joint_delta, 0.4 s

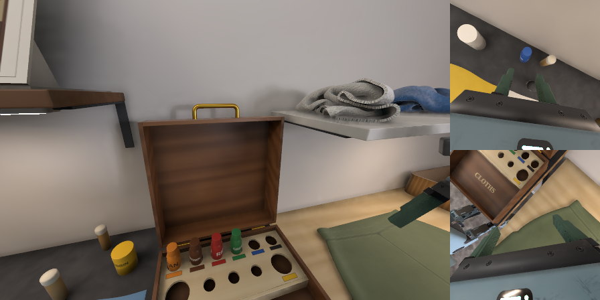R joints 55 88 18 129 123 -95 -13, 350 -336 179, 21 40 -89, 88 -47 -1, 110. L joints 136 95 -83 99 -99 82 -158, 467 631 112, 47 16 -87, 33 -94 1, 45. Torso joints 303. Base. Head -9 20. Camera 238 -14 394, 93 -14 -34, -15 -99 0

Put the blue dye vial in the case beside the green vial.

R500499500500500499500500 L453434476399487422486500
